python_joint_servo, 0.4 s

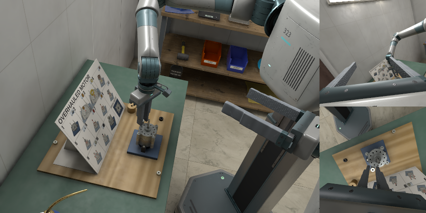R joints 85 40 -113 113 -105 67 -43, 523 -200 949, 0 0 -100, 87 49 0, 23. L joints 30 27 24 143 -85 85 -15, 460 189 1391, 48 -87 -7, -85 -45 -27, 128. Torso joints 875. Base. Camera 840 540 1783, -34 -65 -68, -93 35 13
right.servo_j([1.483, 0.698, -1.978, 1.965, -1.831, 1.172, -0.745])
right.gripper.move(0.023)
left.servo_j([0.519, 0.466, 0.421, 2.503, -1.478, 1.484, -0.259])
left.gripper.move(0.128)
torso.move(0.875)
base.move(0.000, 0.000, 0.000)

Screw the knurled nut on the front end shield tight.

right.servo_j([1.561, 0.671, -2.078, 1.968, -1.795, 1.102, -1.792])
left.servo_j([0.532, 0.472, 0.417, 2.503, -1.477, 1.484, -0.246])
torso.move(0.871)
